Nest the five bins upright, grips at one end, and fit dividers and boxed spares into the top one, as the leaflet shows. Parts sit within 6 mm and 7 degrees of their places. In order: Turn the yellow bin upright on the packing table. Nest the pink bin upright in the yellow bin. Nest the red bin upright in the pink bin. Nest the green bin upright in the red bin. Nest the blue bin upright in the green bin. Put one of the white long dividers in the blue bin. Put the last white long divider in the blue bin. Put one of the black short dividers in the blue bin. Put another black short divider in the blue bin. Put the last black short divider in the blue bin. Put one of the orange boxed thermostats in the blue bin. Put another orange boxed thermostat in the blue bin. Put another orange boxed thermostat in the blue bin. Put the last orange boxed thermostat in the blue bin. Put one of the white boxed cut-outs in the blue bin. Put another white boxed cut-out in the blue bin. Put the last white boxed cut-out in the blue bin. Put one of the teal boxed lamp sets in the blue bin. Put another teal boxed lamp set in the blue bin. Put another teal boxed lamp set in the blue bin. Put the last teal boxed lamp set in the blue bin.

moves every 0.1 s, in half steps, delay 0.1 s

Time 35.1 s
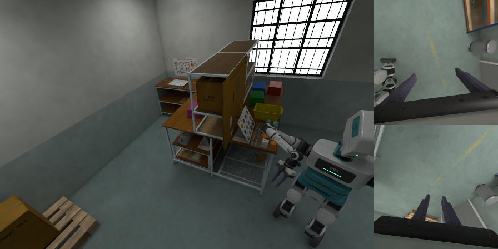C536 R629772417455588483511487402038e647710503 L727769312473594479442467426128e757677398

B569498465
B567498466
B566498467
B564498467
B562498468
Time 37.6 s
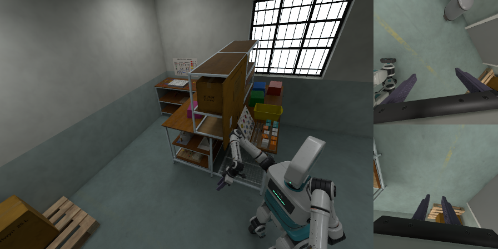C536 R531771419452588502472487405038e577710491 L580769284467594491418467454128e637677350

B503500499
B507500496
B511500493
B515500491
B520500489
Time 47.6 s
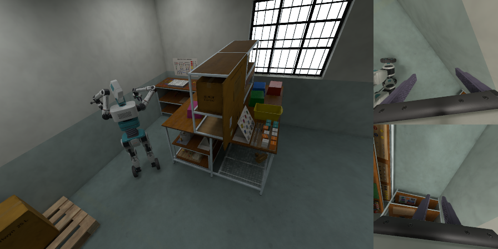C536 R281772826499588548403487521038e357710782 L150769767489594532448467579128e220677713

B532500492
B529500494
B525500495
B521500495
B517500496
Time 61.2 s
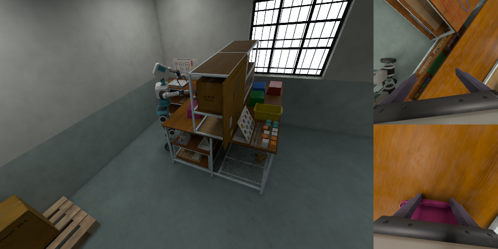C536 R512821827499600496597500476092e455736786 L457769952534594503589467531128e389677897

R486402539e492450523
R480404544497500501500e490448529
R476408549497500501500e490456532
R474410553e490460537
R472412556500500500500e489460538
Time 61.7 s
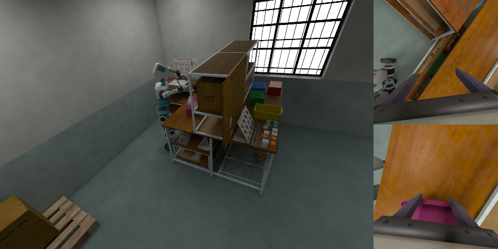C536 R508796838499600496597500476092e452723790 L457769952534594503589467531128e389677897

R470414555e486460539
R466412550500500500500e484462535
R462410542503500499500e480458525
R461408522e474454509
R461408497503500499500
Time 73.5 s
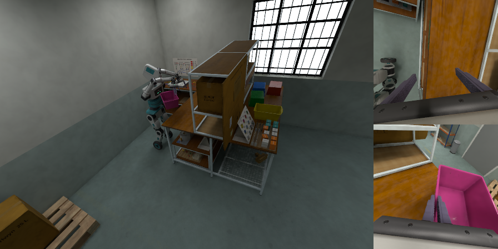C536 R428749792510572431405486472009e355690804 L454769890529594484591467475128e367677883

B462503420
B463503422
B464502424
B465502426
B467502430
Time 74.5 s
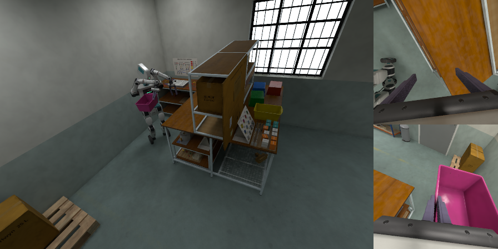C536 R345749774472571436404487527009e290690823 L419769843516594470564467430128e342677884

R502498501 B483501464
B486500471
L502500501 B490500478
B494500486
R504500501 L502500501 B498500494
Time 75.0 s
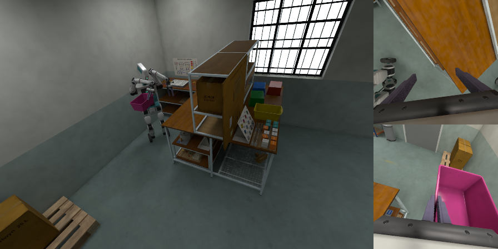C536 R325749777464571440409487539009e277690833 L408769836512594468554467422128e336677886

B503500496
R500498500502500504500 B510500491
L501502498 B518500484
B526499476
R498502499 L501502496 B534499469
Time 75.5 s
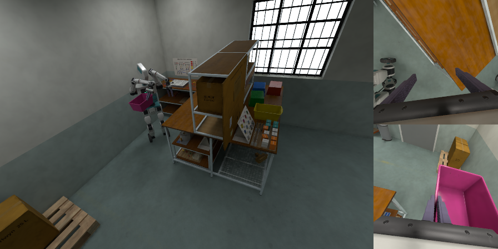C536 R322748773462571441410487542009e276691830 L407769829511594468551467421128e337677881

B541499462
B548498457
B553497452
B558497447
R496498499 L498500499 B562497443
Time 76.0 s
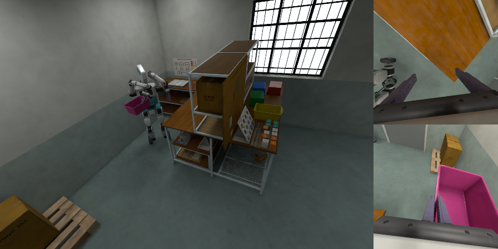C536 R309749746453572448418486555009e271690810 L401769789506594467538467414128e340677851

L498500499 B565497441
B567496439
B568496438
B568496437
B567496438
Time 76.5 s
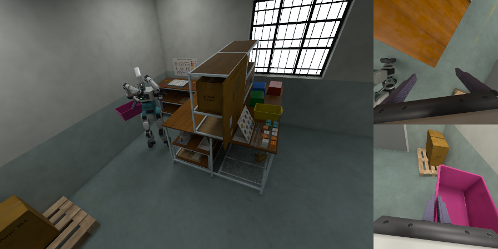C536 R280749711442572460433486573009e259690782 L380769731498594466517467407128e335677806

B565496440
B563497443
R501498503 B559497447
B554497451
B548498456
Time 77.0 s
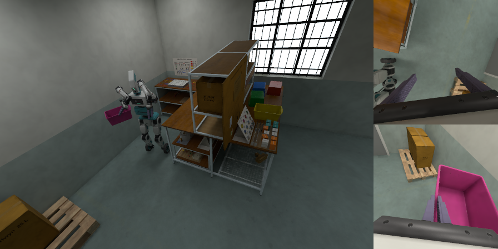C536 R245749683435572475451486586009e241690757 L347769680490594468496467406128e320677763

B542499461
B535499467
B528499474
R502496504 L502498504 B520500482
R503496502 B512500489
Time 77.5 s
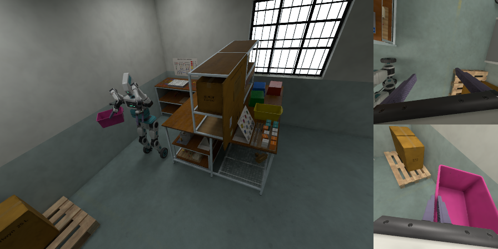C536 R221749671432572484464486592009e227690745 L320769653486594470482467407128e306677739

L505498503 B505500496
B504500503
B509500508
B517500513
B524501517
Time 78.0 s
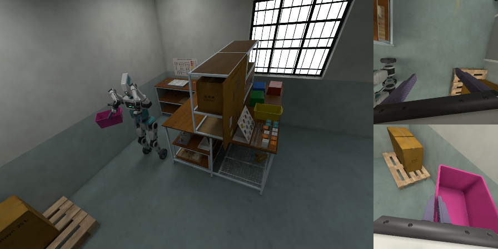C536 R218748668432571484465487593009e225691741 L318769649486594469481467408128e304677735

B530501522
R503498499 B535501526
B541501530
L501502498 B546501534
B550501539
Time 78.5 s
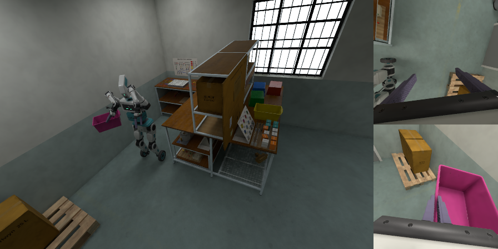C536 R222748646433571478457487589009e222691719 L323769636488594468490467406128e301677721

B554502542
L502500501 B559503544
B562503547
R501500498 B565503549
B567503551
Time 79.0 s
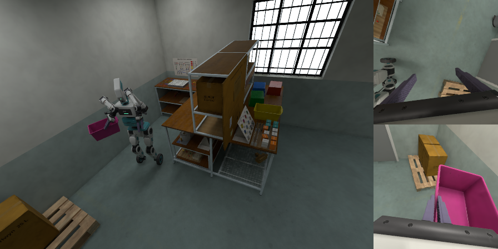C536 R234749607438572468442486581009e221691680 L335769615494594466506467406128e300677695

B569503553
L503500499 B570504553
B570504553
B570503554
B570503554
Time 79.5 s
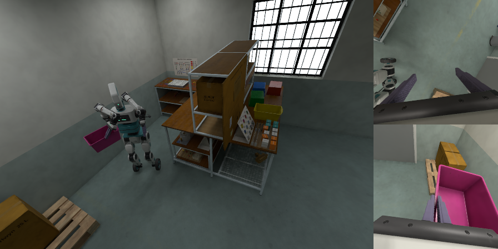C536 R257749564446572456427486567009e230691632 L354769592501594466525467409128e303677663

B569503552
B567503550
B564503549
B561503547
B557503544
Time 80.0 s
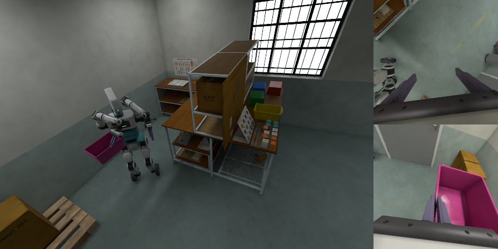C536 R288749526456572446415486551009e247691588 L377769574508594467543467416128e313677633

B554502541
B550502537
B544501534
B539501530
B534501525
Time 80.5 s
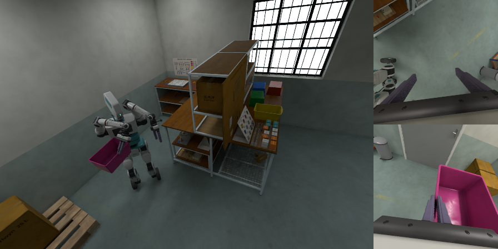C536 R316749502465572440408486537009e267691557 L398769563512594469555467423128e325677612

R496498502 L497500501 B528501521
L498500499 B521500517
R496496502 B515500512
B509500506
hold
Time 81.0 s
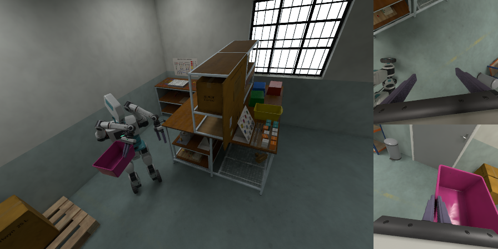C536 R331749492470572437406486530009e278691543 L408769559515594470561467428128e332677602

hold
hold
hold
hold
hold
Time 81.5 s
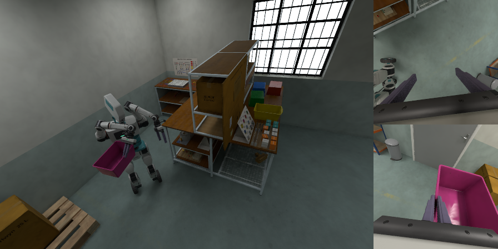C536 R332749492470572437406486530009e278691543 L408769559515594470561467428128e332677602

Re498510482
Re496518466
R500500500e496522466
Re497516476
hold
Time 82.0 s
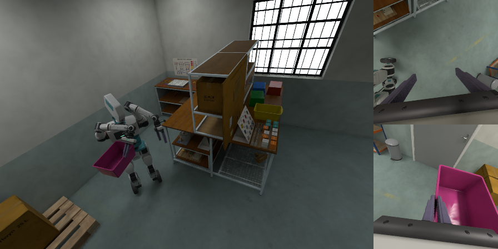C536 R332749492470571437405486530009e277694537 L408769559515594470561467428128e332677602

hold
hold
hold
hold
B505500501
B511500503
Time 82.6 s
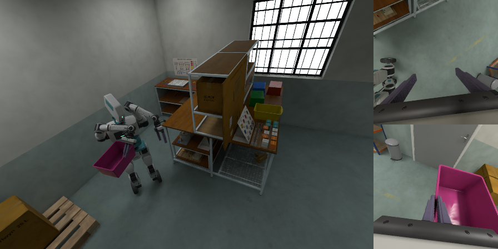C536 R332749492470572437405487530009e277694536 L408769559515594470561467428128e332677601

B517500504
B523500505
B528500507
B533500509
B538501510
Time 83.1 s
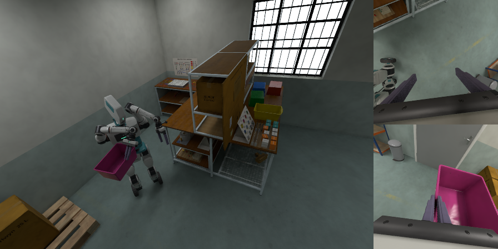C536 R340749482471572436405487528009e283694527 L415769550516594470563467429128e337677593

B543501510
B547500511
B551500513
B555501514
B559501515
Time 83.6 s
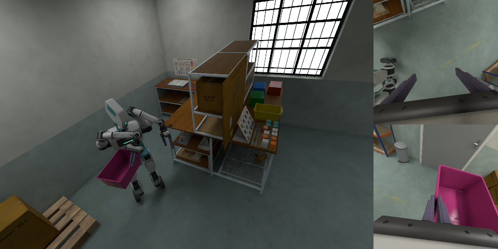C536 R358749461474572435404487523009e298694505 L429769533517594471566467432128e349677573

B562501515
B565501516
B567501517
B568501517
B570501517
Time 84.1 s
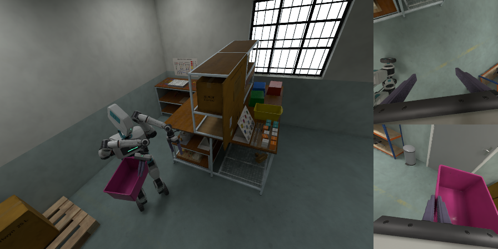C536 R384749434478572434402487517009e322694475 L451769510519594472570467437128e368677546

B571501517
B571501518
B571501518
B571501518
B570501517
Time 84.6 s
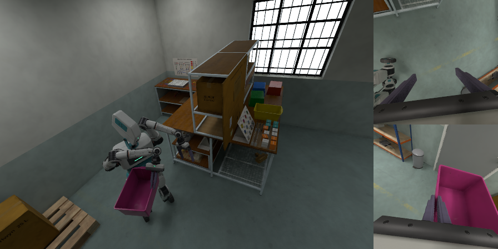C536 R415749406483572432401487511009e350694442 L477769487521594473574467441128e391677517

B569501517
B567501517
B565501516
B562501515
B559501515
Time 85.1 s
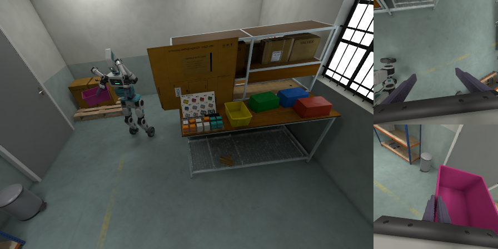C540 R184748721435572473450486585009e174693795 L285769720491594467497467406128e258676806

B555501514
B552501513
B548501512
B543500510
B538500509
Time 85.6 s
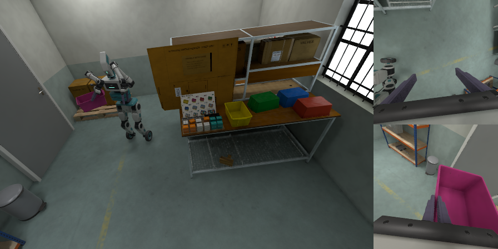C540 R183748690437572470446486583009e169693762 L284769694493594467502467406128e253676778

B534500508
B529500507
B523500506
B517500505
B511500503
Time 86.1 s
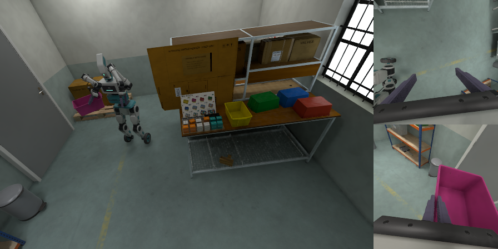C540 R183748673438572469443486581009e167693743 L284769680493594467504467406128e250676761

B506500501
hold
B503500502
B506500504
B510500505
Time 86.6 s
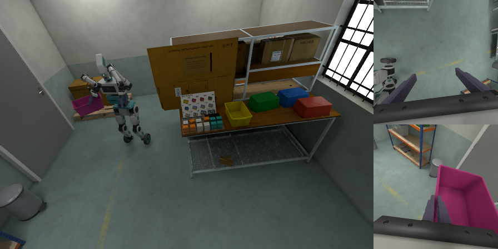C540 R183748671438572468443487581009e166693739 L284768678494594467505467406128e249676758

B513500506
B517500507
B520500509
B523501511
B525501513
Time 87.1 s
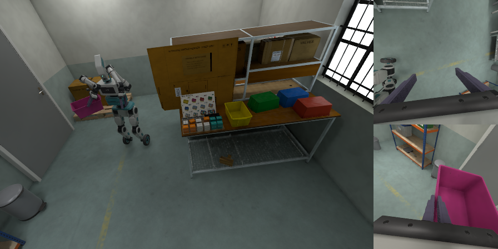C540 R185748661439572466440487579009e166693730 L286768671495594466508467406128e249676751

B528500514
B531500515
B535500516
B537501518
B540501519
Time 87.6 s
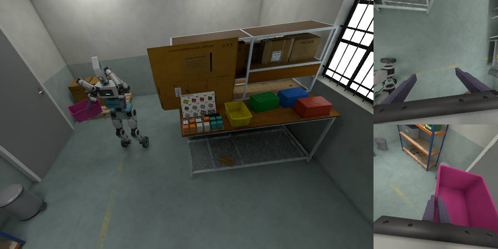C540 R190748642441572463436487575009e168693711 L290768658497594466513467407128e249676736

B543501521
B545501522
B548501523
B550501524
B553501525
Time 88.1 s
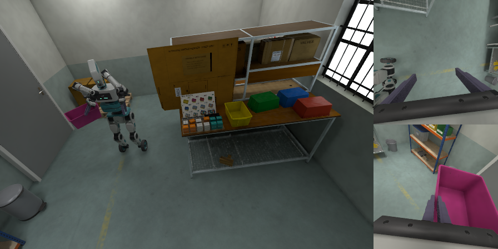C540 R200748615444572458430487570009e171693682 L298768639499594466521467408128e250676714

B555501527
B557502528
L503500501 B559502528
R503498501 B561502529
B563501531
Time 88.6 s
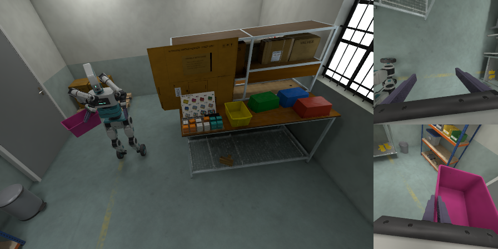C540 R215748582449572452423486562009e179693647 L310768617503594466531467411128e254676687

B564501531
B566502532
B567503533
B569502533
B570502533
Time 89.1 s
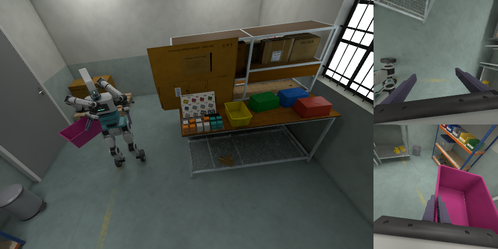C540 R237748546456572446415486552009e193693607 L327768593507594467542467416128e262676656

B571502534
B572502535
B573502536
B573503536
B573503535
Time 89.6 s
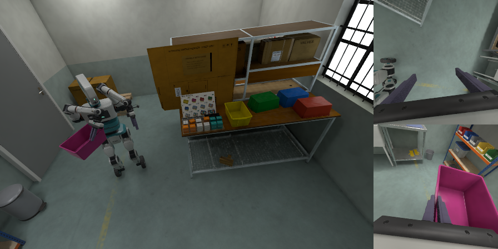C540 R266748510463572441409486540009e214693565 L348768569512594468553467422128e276676623

B574502535
B574502536
B574503536
B574503536
B574502536
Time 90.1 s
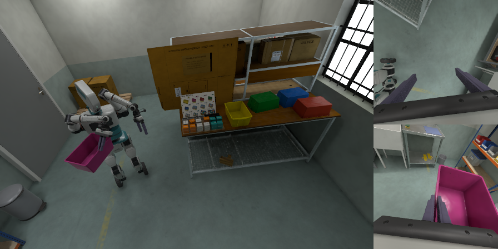C540 R300748478472572436405486527009e241693525 L374768548516594470563467430128e294676591

B574502536
B573502535
B573502535
B572503535
B571503534
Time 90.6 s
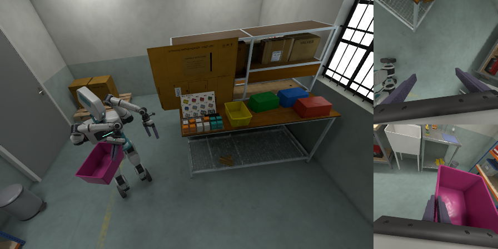C540 R338748451481572433402486513009e273693489 L402768531520594473573467440128e317676562

B569502533
B568502533
L498500501 B567502533
B566502532
B564502531
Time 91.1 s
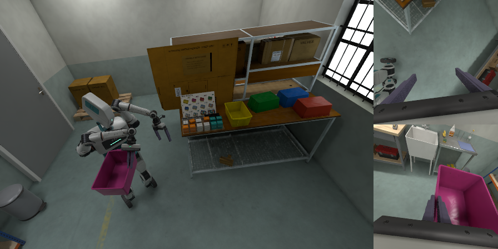C540 R377748431490572431401486500009e308693460 L430769518523594475580467450128e342676538

B562501530
B560501529
B558502528
B557502527
B555501526
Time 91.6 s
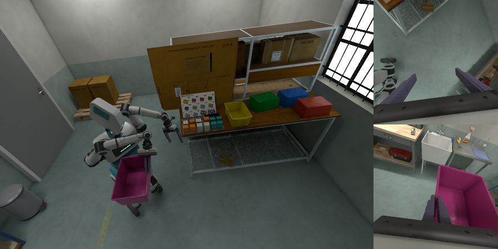C540 R413748418498572430402486489009e342693438 L455769510526594478585467459128e366676520

B552501525
B549501524
B547501523
B545501522
B542501520
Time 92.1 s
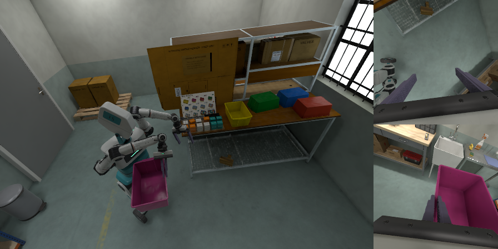C540 R444748410505572430403486480009e372693423 L477769506528594481589467467128e388676507

B539501519
B536500518
R496498500 L500500500 B533500516
R497498499 B531500515
B528501513
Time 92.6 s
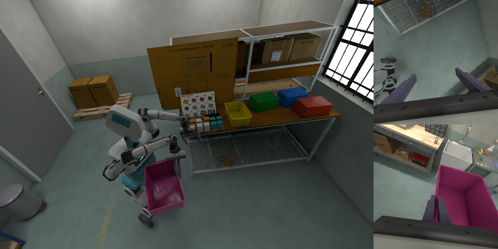C540 R467748406509572431405486473009e395693414 L494769504529594483591467474128e405676498

B525501512
B521500510
B518500509
L497498499 B515500507
B512500506
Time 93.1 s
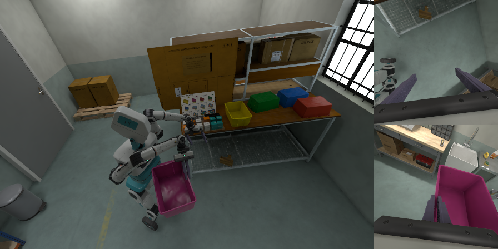C540 R481748404512572431406486469009e410693409 L504769503530594484592467477128e416676494

B509500504
B505500503
hold
hold
hold
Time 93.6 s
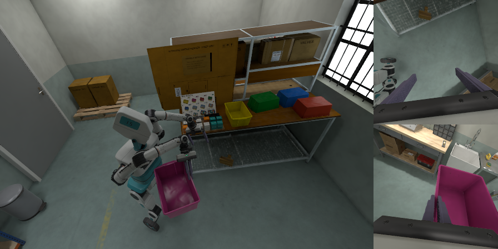C540 R485748404513572431406486468009e414693408 L506769503530594485592467479128e419676492

hold
hold
B501500501
B505500505
B511500512
B518500519
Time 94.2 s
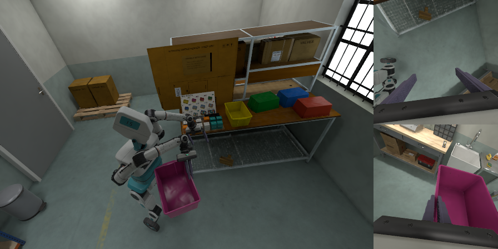C540 R486748405514571432407487467009e415693408 L507768504531594485592467480128e420676492

B525501524
R503500501 B530501530
L501502502 B535501536
B541501542
R501498502 L501500502 B546502547
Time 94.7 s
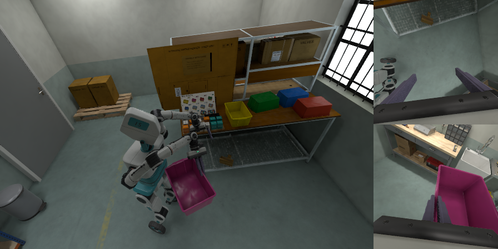C540 R509748412522572434411486456009e435693406 L517769513532594488594467490128e431676491

B550503552
B554503556
B558503560
B562503563
B565504566
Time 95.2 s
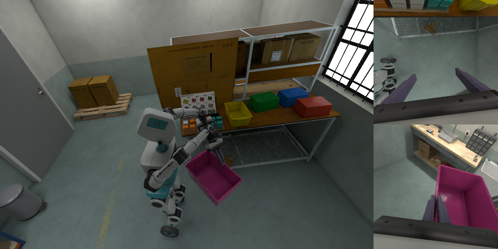C540 R547748431536572440423486438009e475694410 L534768532534594496594467511128e454676492

B567505569
B568505571
B569504572
L498500501 B570504572
B571505572
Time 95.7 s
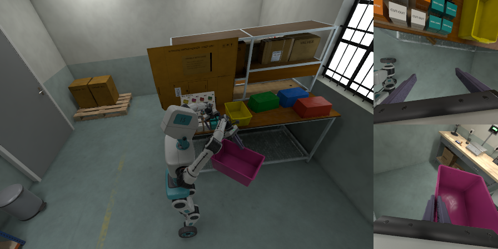C540 R589748467551572452442486419009e525694427 L549768560534594505587467536128e482676499

B571505572
B569505571
B567504570
B566504568
B563504565
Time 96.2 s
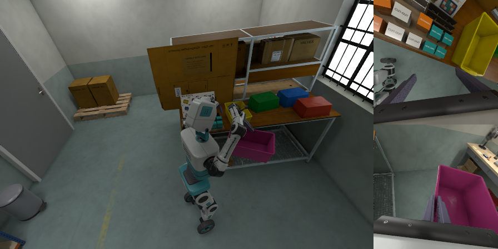C540 R620748513562572467467486407009e569694457 L555769591531594514574467558128e508676515

B560504561
B556503558
B552502554
B548502550
B544502544
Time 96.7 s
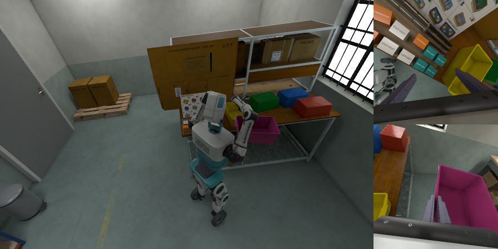C540 R635748557568572482489486402009e599694491 L554769618527594521559467574128e525676534

L500500500 B538501539
B532501534
B527501528
B521500521
R498498496 B515500515
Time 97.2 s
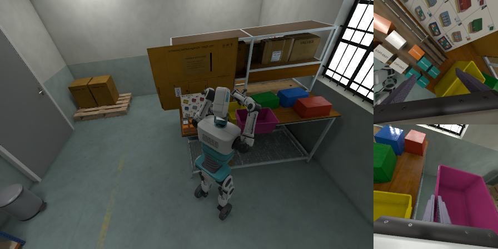C540 R638748583569572492502486401009e613694516 L551769634524594524548467581128e534676547

R499498494 L501498497 B508500509
hold
R498496496
hold
hold
